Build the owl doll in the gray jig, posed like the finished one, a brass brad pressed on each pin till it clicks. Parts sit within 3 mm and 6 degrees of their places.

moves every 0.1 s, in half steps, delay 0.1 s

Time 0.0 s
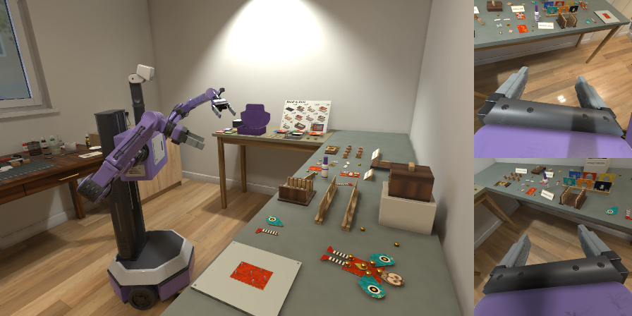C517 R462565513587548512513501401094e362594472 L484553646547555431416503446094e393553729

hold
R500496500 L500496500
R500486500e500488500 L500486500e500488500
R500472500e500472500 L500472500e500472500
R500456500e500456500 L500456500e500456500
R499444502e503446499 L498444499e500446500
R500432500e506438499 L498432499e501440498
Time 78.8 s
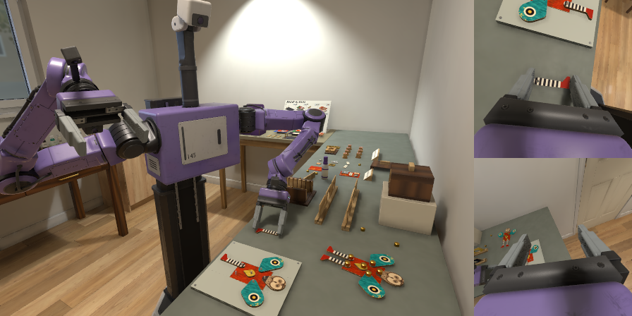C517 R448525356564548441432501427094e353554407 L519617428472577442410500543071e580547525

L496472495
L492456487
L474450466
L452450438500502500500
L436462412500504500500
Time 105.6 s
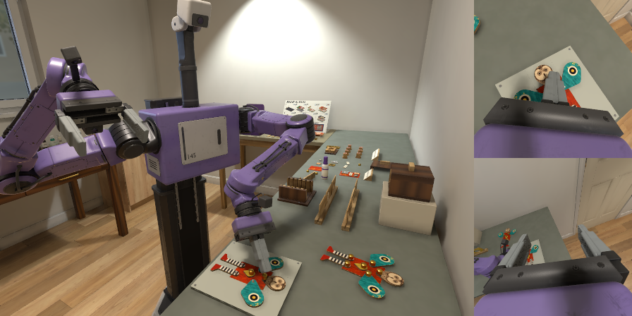C517 R448525356564548441432501427094e353554407 L513610375524573436406500465000e553544470

L501518498
L499520497
L501522498
L501524498
L502524497
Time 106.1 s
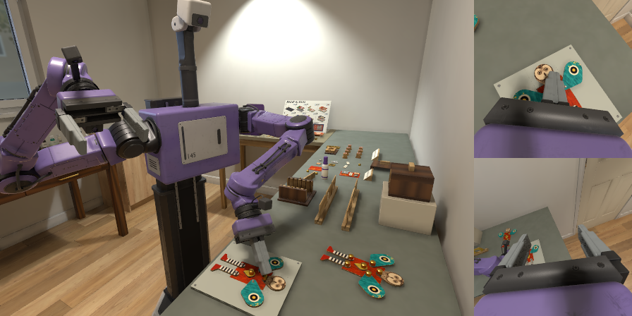C517 R448525357564548441432501427094e353554407 L514611375524572435406500465000e553545470

L502526497
hold
L500520500
L501508503
L501504503
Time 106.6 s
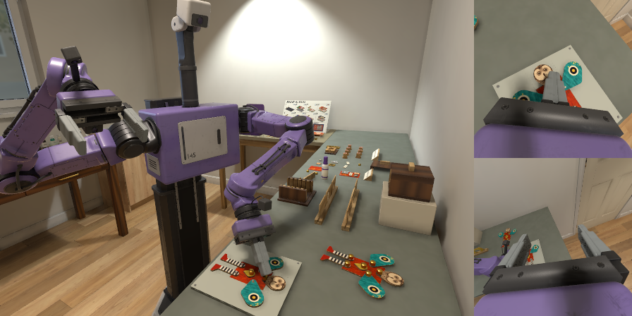C517 R448525357564548441432501427094e353554407 L513611374525572435406500465000e553546470

L501502503
hold
hold
L501492503
L502480501
L505458503
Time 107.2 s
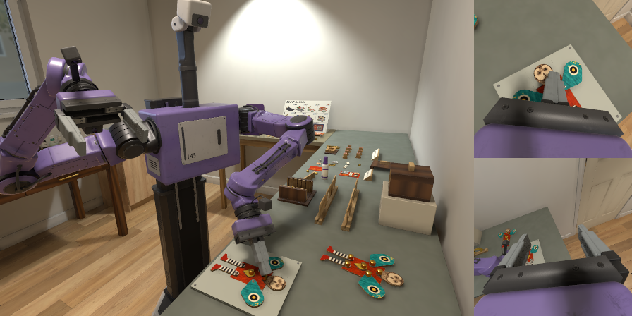C517 R448525356564548441432501427094e353554407 L513611375524573436406500465000e553545470

L513440509
L539426528500498500500
L567422547500494500535
L593424563500492500500
L603430572500492500500
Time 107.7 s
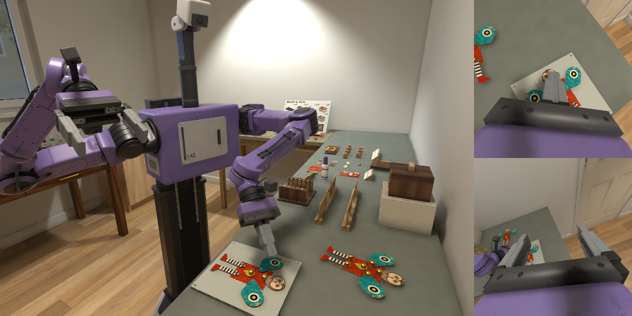C517 R448525356564548441432501427094e353554407 L518599378525573436407501464013e558538475

L610438577500492500500
L612446578502492501500
L614450577502490501500
L614454577502490501500
L615456580501490498500
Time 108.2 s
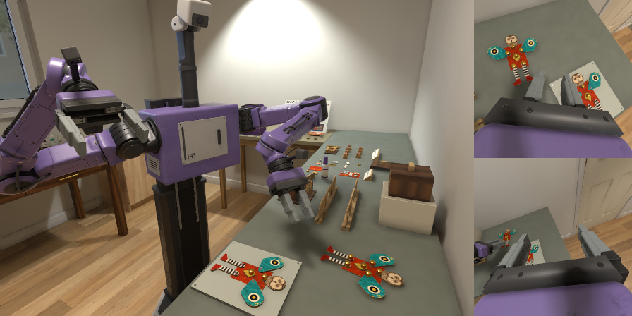C517 R448525356565548441432501427094e353554407 L541586394528573438409500459035e572530496

L615458580501492498500
L617460581503492499500e524504621
L617462581502490501500
L617464581502490501500
L617466581500490500500
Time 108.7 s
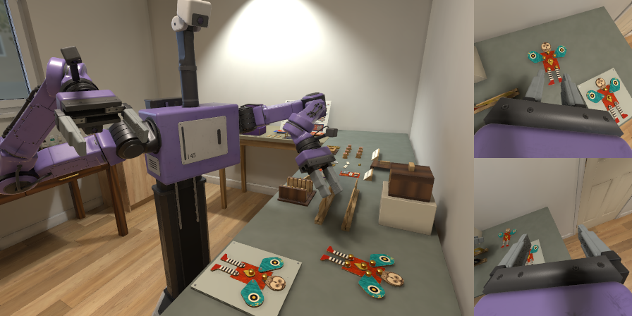C517 R448525356565548441432501427094e353554407 L565577411532573440411500453035e578529522

L617468581500492500500
L617470581500490500500
L617472581502490501500
L617474581502490501500
L618478582503490499500
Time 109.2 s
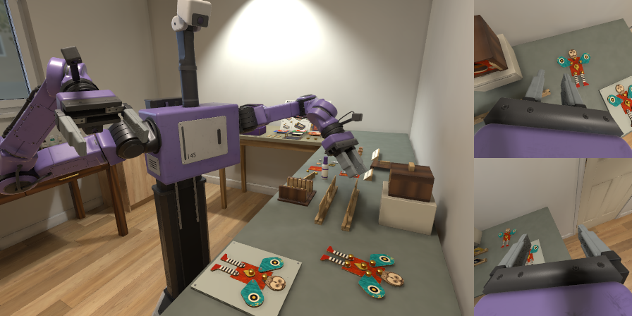C517 R448525356564548441432501427094e353554407 L589570428535573442415500448035e577532544

L618482582501490498500
L618484582501490498500
L618488582500492500500
L618492582500492500500
L618498582500492500500
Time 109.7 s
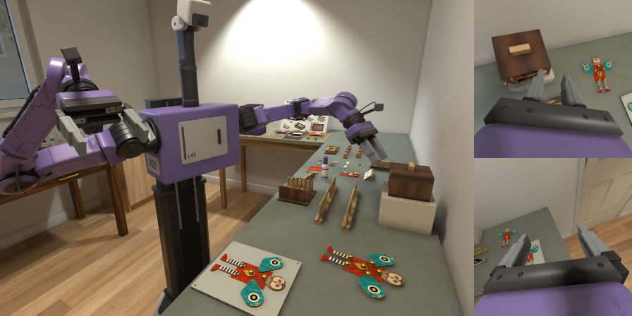C517 R448525356564548441432501427094e353554407 L614566446539574445418500442035e573536557

L618508582500490500500
L615518583502490501500
L609540578502490501500
L600560570501492498500
L573592550501494498500
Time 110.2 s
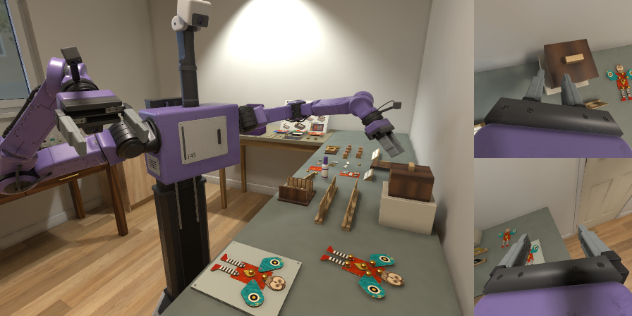C517 R448525356564548441432501427094e353554407 L638568463542574448422500437035e570539562

L544618531
L517636514500498500500
L504638505
L500620500
L498598499
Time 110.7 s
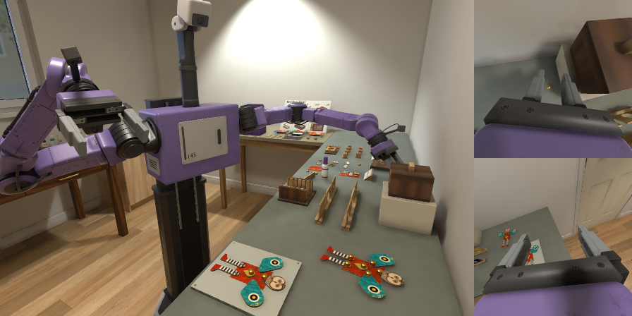C517 R448525356564548441432501427094e353554407 L648592470543574449424500435035e570542562

L498568499
L497546501
L498522499
hold
L500502500
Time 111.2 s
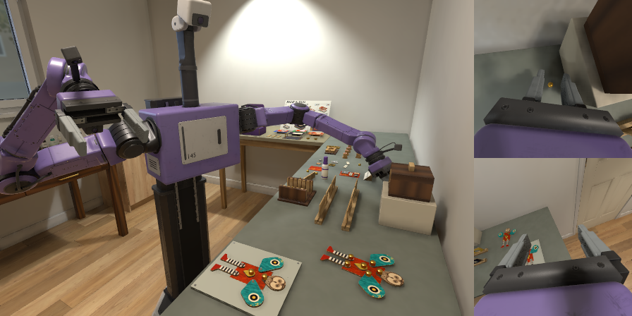C517 R448525356564548441432501427094e353554407 L648607470543574449424500435035e572543560

hold
hold
L500510500
L501520498
L501532498
L501534498e502508489
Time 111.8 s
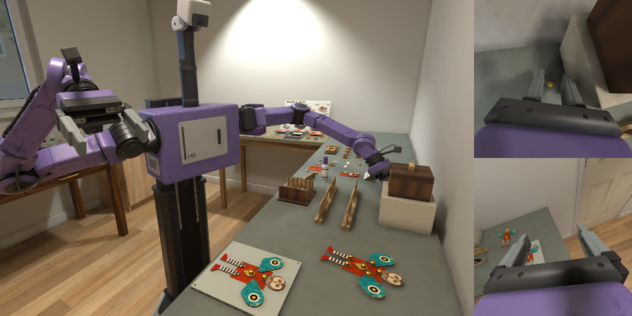C517 R448525356564548441432501427094e353554407 L648609470543574449424500435035e572543559

L500534500e501510491
L500528500e502508494
L500520500e503506492
L500512500
L500506500
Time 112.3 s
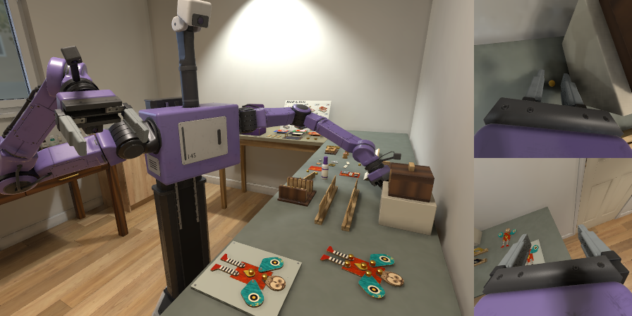C517 R448525356564548441432501427094e353554407 L648615470543574449424500435035e573545557

hold
hold
L500500500500500500465
hold
hold
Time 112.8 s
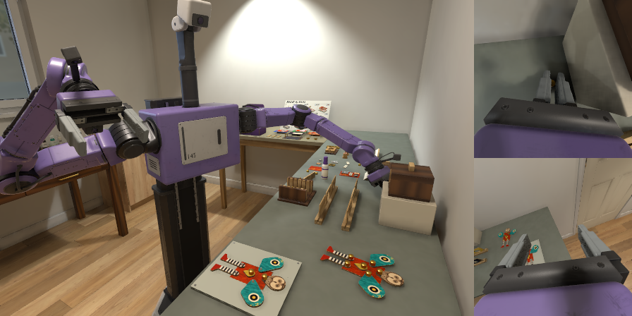C517 R448525356564548441432501427094e353554407 L648616470543574449424500435012e573545557

hold
L500498500
L500490500
L500478500
L500458500
L500438500
L500408500
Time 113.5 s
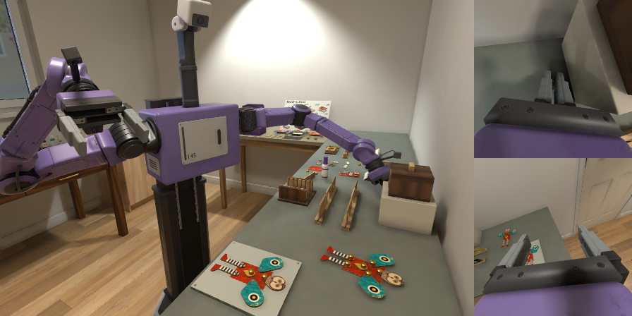C517 R448525356564548441432501427094e353554407 L648613470543574449424500435012e572544558

L500384500
L500368500
L497364498
L488366492500502500500
L477370485500506500500
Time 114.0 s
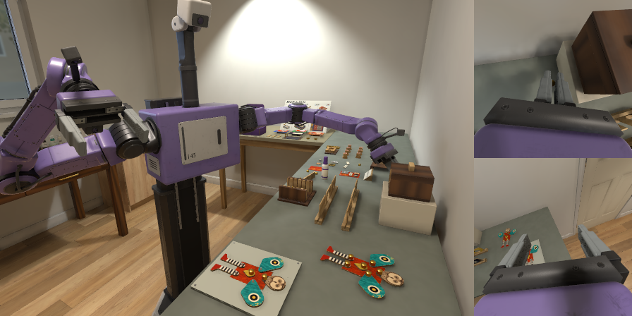C517 R448525356564548441432501427094e353554407 L648590470544574449424500435012e570542562

L453384469500510500500
L431402455500516500500
L408428440500520500500
L395450431500524500500
L385472427502524501500
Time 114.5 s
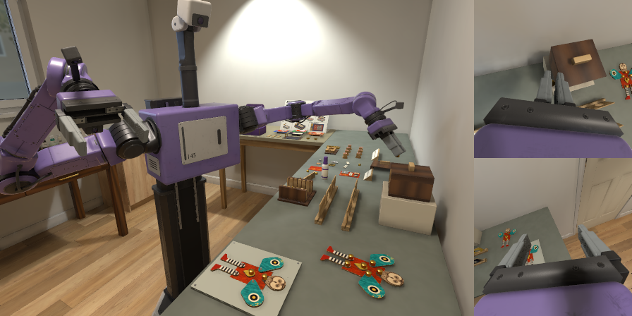C517 R448525356564548441432501427094e353554407 L638566463540574446419500441012e570539562

L382486425502526501500
L382498425500526500500
L382508425499526502500
L382514425499526502500
L382520425499526502500e515492467
